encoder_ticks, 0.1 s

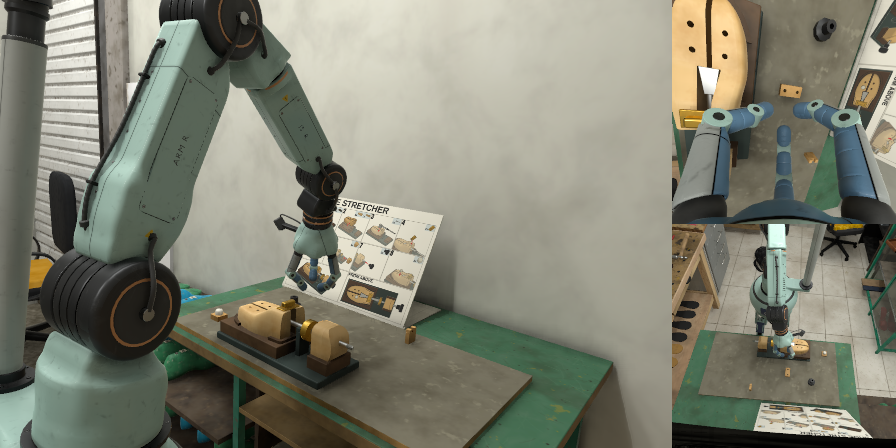R joints -8 10 118 22 31 6, 451 115 140, 23 25 -94, 94 -31 15, 26, tips 0 -22 145, 18 10 144, -17 10 144. Torso joints 283. Base. Camera -269 -555 465, 75 64 -20, 66 -75 5
1962,2163,3387,2304,2403,2122,26,0,-22,145,18,10,144,-17,10,144,283,0,0,2048

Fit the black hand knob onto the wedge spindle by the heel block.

1908,2229,3307,2264,2415,1953,34,0,-25,147,22,13,146,-21,12,146,283,0,0,2048
